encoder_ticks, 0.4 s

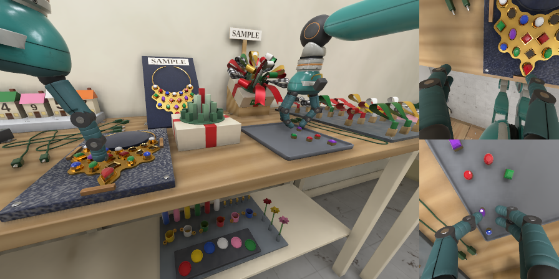R joints 82 76 -62 79 91 -85 -50, 550 -411 880, 0 0 -100, 31 95 0, 22, tips 0 -20 145, 12 19 146, -12 19 146. L joints 118 56 -93 116 -81 88 -6, 411 143 933, 0 25 -97, 2 -97 -25, 126, tips 0 76 145, 12 -74 147, -12 -74 147. Torso joints 436. Base. Head -16 23. Camera 193 -26 1010, 89 -26 -38, -28 -96 0
2977,2914,1337,2946,3083,1077,1477,22,0,-20,145,12,19,146,-12,19,146,3396,2682,995,3371,1131,3052,1984,126,0,76,145,12,-74,147,-12,-74,147,436,0,0,2048,1865,2304

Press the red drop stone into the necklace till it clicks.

2979,2906,1339,2962,3078,1074,1501,22,0,-20,145,12,19,146,-12,19,146,3396,2682,995,3371,1131,3052,1984,126,0,76,145,12,-74,147,-12,-74,147,436,0,0,2048,1865,2304
